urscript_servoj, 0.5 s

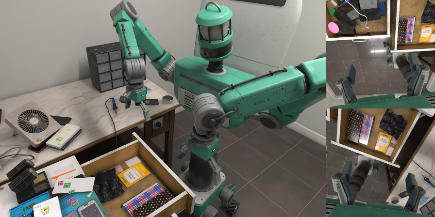R joints 152 25 47 122 -43 -62 62, 368 -158 259, 0 0 -100, 0 -100 0, 116. L joints 153 26 35 105 -38 -69 41, 458 236 295, 0 0 -100, 0 -100 0, 116. Torso joints 234. Base. Camera 871 470 824, -61 -57 -55, -70 72 2
servoj([2.6473, 0.4354, 0.8138, 2.1208, -0.7462, -1.0868, 1.0835]) # right
rq_move(0) # right
servoj([2.6673, 0.4487, 0.6063, 1.8346, -0.6674, -1.2023, 0.7109]) # left
rq_move(0) # left
set_torso([0.234])
set_base([0.000, 0.000, 0.0000])

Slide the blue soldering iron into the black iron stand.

servoj([2.6516, 0.4363, 0.8147, 2.1258, -0.7464, -1.0852, 1.0870]) # right
servoj([2.6723, 0.4504, 0.6059, 1.8405, -0.6682, -1.2007, 0.7135]) # left
set_base([0.042, 0.003, 0.0127])
